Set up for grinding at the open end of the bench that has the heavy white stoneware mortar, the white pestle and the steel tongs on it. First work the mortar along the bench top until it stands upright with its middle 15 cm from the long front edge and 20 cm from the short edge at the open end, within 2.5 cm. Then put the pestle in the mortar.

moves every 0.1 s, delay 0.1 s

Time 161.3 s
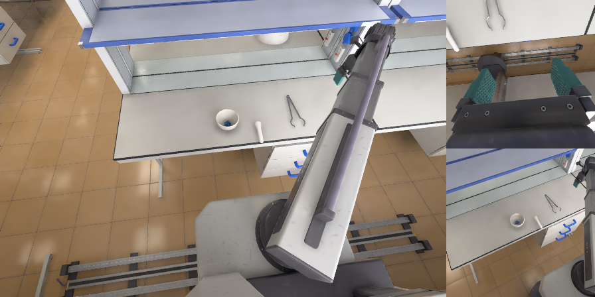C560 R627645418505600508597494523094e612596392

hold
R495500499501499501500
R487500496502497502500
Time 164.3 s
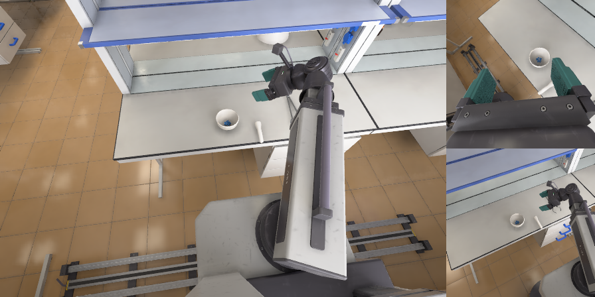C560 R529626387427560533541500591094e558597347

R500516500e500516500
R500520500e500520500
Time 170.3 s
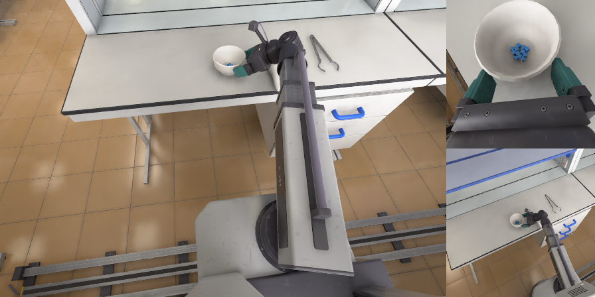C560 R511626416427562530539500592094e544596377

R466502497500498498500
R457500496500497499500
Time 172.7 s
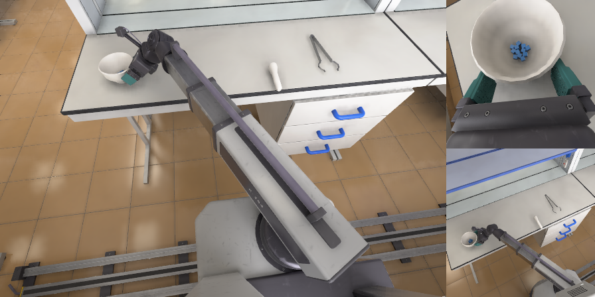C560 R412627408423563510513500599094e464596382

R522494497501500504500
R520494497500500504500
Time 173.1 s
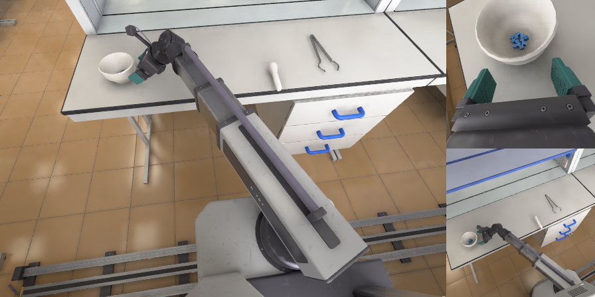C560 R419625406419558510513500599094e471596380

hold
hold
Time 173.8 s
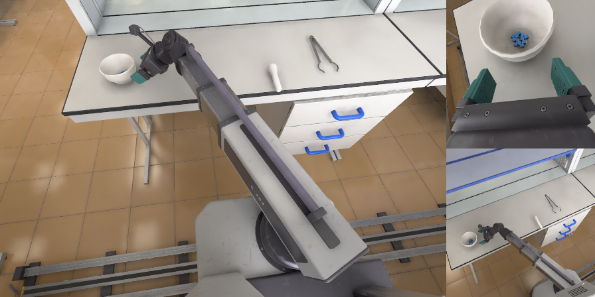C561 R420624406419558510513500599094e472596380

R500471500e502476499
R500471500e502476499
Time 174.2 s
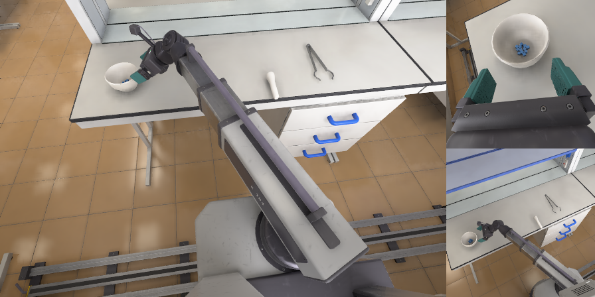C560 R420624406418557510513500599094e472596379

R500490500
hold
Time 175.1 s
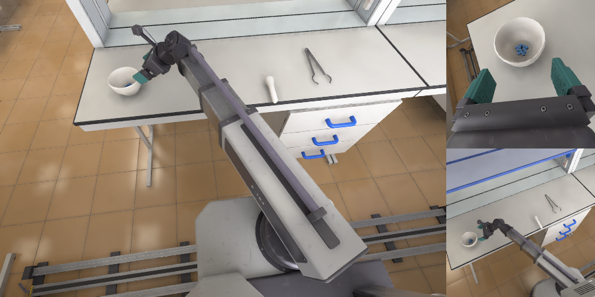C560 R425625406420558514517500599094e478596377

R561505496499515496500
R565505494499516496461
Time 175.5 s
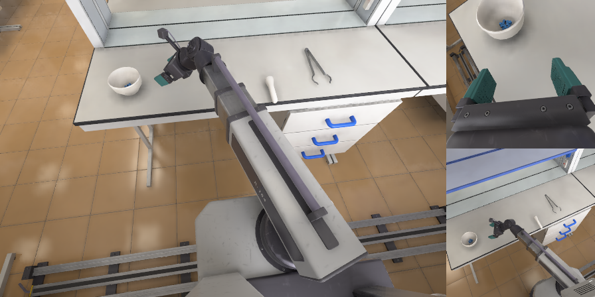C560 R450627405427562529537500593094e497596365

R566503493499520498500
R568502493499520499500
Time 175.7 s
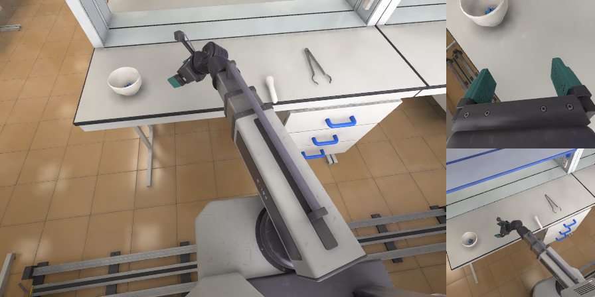C560 R463627403433563538549500587093e507596359

R568501495499521499500
R568501497500522499500
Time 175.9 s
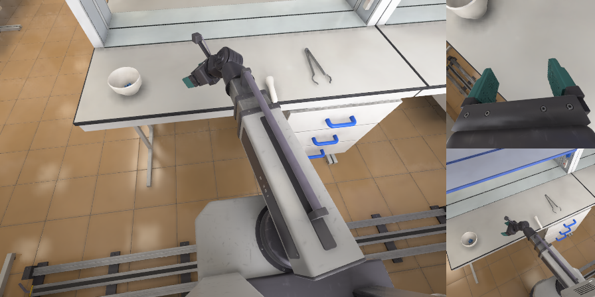C560 R477627402439564547561501579075e515596353

R569500500500524499500
R568501502500524499500
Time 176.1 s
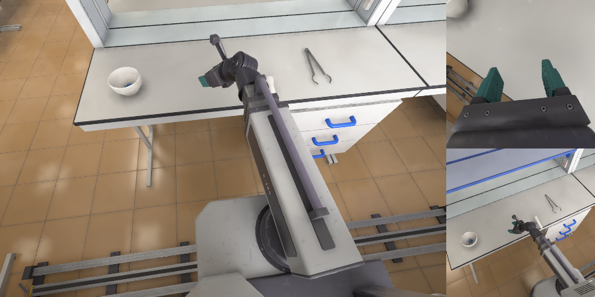C560 R491627401447564556572500569057e523596349

R569503504498524498500
R569507504495524497500
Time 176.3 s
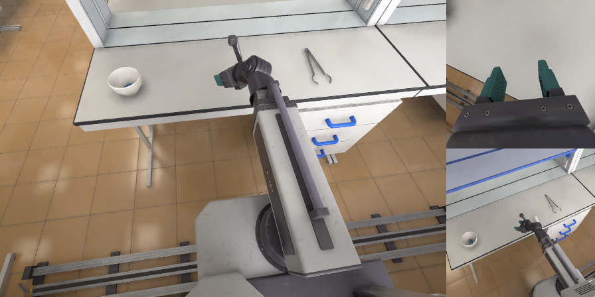C560 R505628402457564563583501556055e530596346

R568511501492523496500
R568514497489523495500
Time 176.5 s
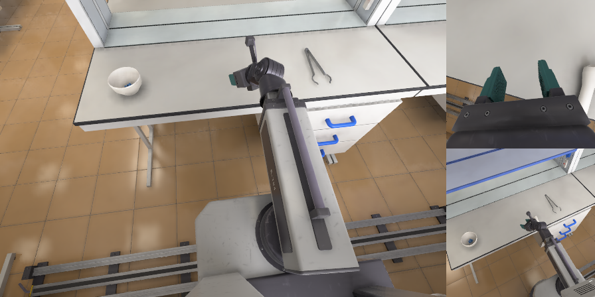C560 R518629402468567567591501542055e536596345

R564514492488522495500
R557513490489520496500
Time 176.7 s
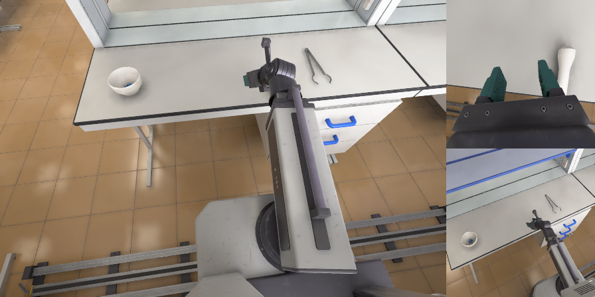C560 R532632402480573565596501528055e542596345

R542510491491515497500
R528507493493510498500
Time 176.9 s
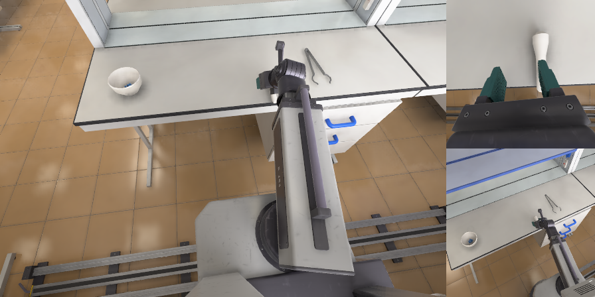C560 R543634399490578562599501515055e546596344

R514504497
R505501499499502499500
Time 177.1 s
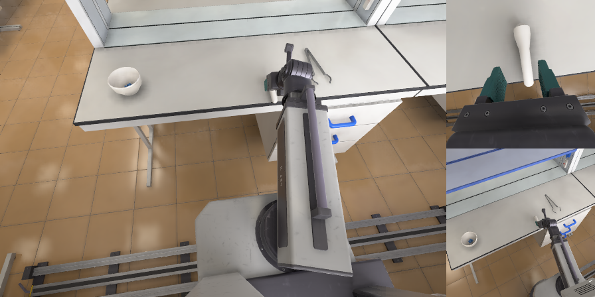C560 R547636398494580559600501510055e547596345

R501501500
hold
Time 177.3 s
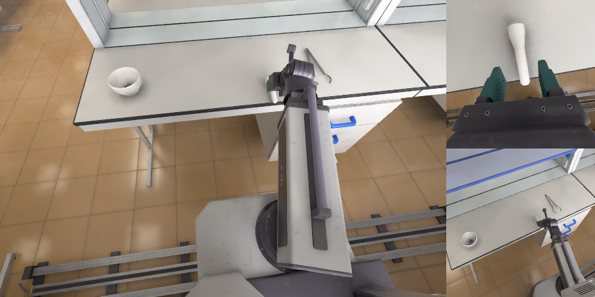C560 R548636398495581559600500509055e547596344

hold
R500502500
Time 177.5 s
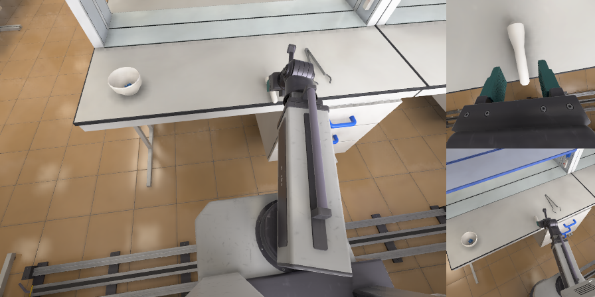C560 R548636398495581559600500509055e547596344

R500509500e500509501
R500518500e500517501
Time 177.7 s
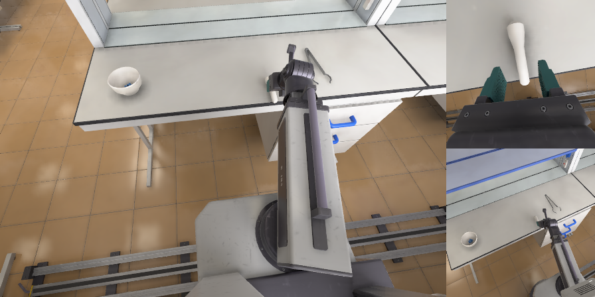C560 R548636398495581559600500509055e547596344

R500524500e500523501
R500525500e500524501
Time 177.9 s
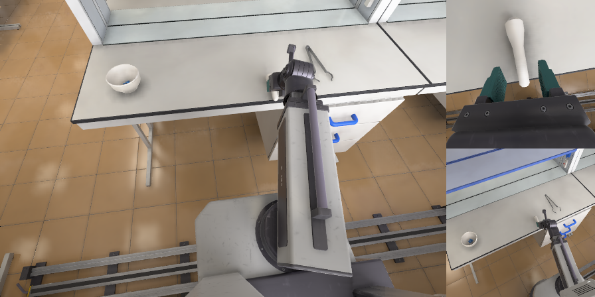C560 R548636398495581559600500509055e547596344

R500521500e500521501
R500513500e500513501
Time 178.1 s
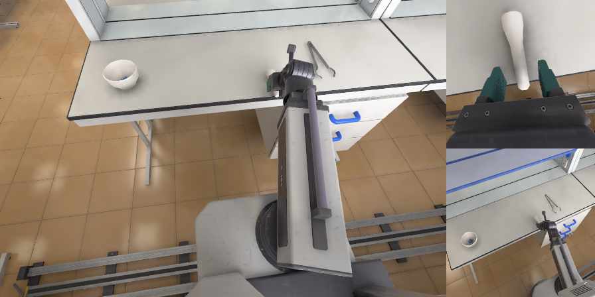C560 R548636398495581559600500509055e547596344

hold
hold
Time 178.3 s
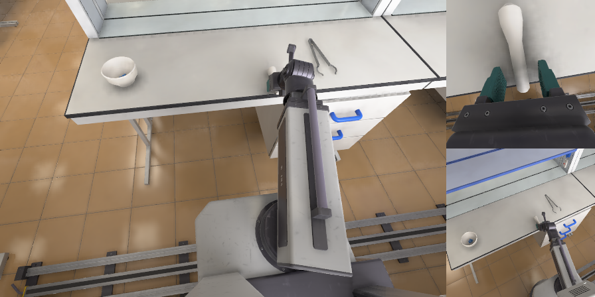C560 R548636398495581559600500509055e547596344

R500499500500500500460
R500500500500500500460
R500500500500500500460
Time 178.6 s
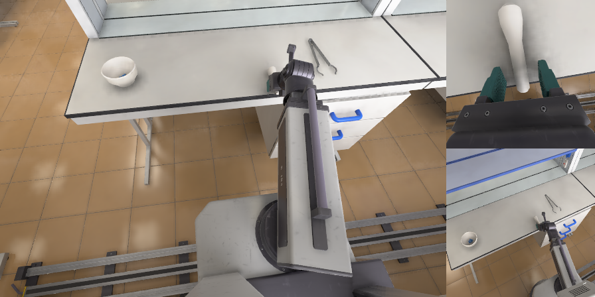C560 R548636398495581559600500509055e547596344

hold
R500500500500500500460
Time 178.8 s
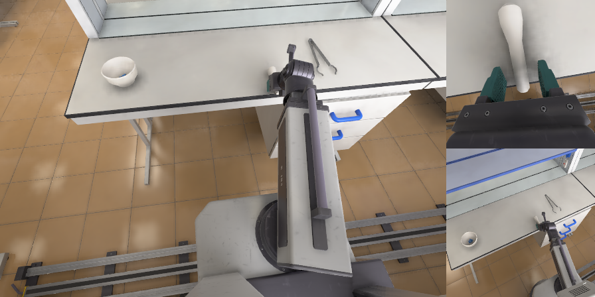C560 R548636398495581559600500509046e547596344

R500500500500500500460
hold
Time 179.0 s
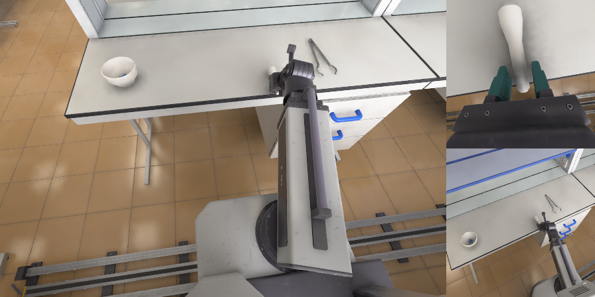C560 R548636398495581559600500509028e547596344

hold
hold
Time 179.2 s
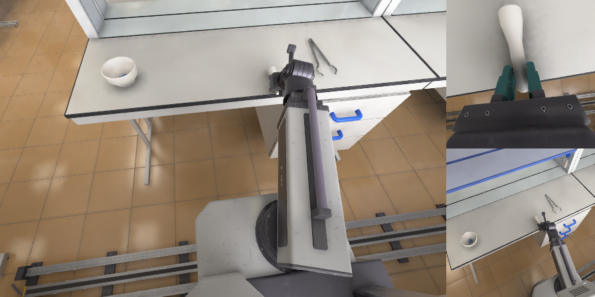C560 R548636398495581559600500509022e547596344

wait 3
R500499500
R500495500e500495501
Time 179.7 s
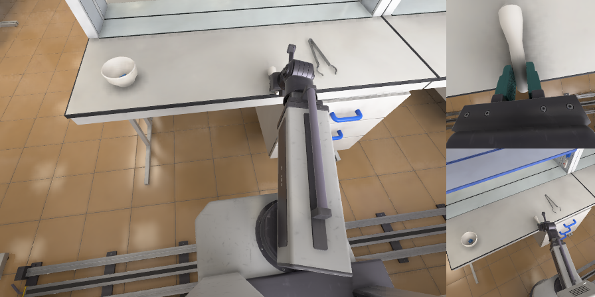C560 R548636398495581559600500509021e547596344

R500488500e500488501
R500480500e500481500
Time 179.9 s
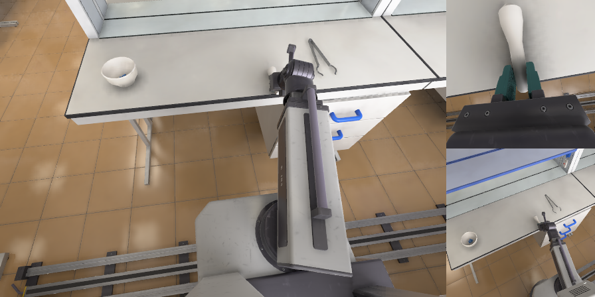C561 R548636398495581559600500509021e547596344

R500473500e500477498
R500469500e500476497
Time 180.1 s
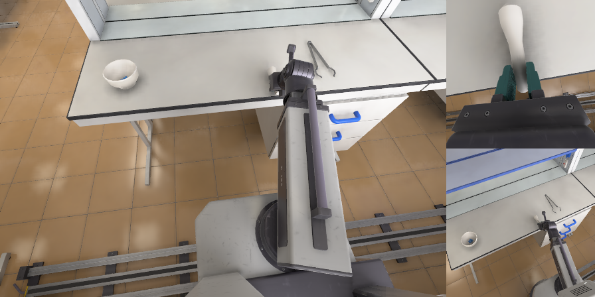C560 R548636398495581559600500509022e547595344

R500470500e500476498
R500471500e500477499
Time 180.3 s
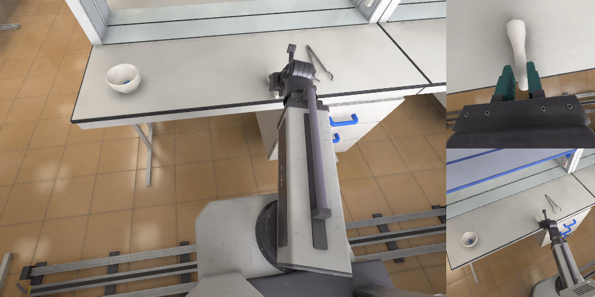C560 R548635398495580560600500509020e547595344

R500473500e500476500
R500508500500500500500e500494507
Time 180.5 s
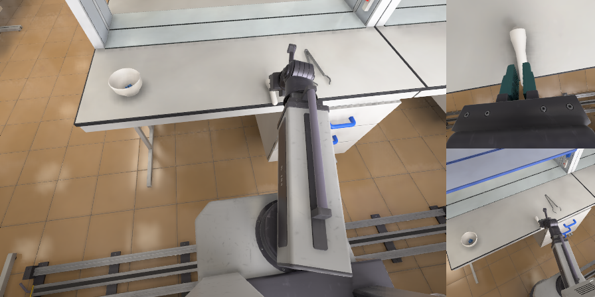C560 R548635398495580560600500509002e547595344

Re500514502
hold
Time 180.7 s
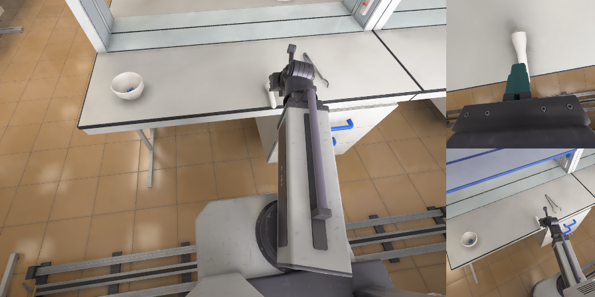C560 R548636398495581558600500509000e547598345

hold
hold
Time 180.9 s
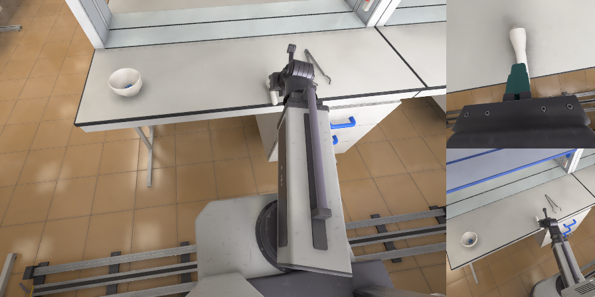C560 R548635398495580560600500509000e547596344

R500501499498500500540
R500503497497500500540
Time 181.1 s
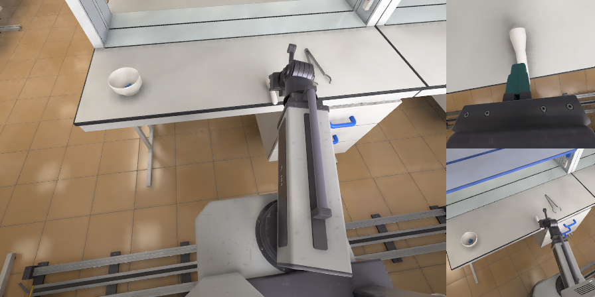C560 R548635398495580560600500509000e547596344

R500503496496500500540
R500503497497500500540
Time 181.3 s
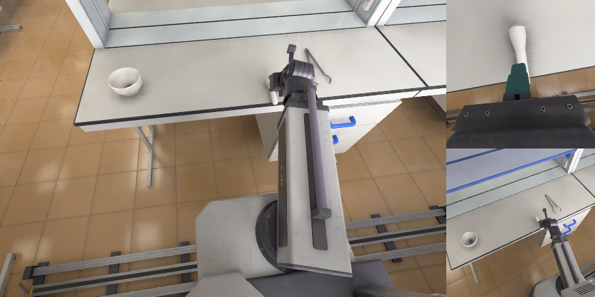C560 R548636397495581558600500509004e547596344

R500502498498500500540
R500502499499500500537
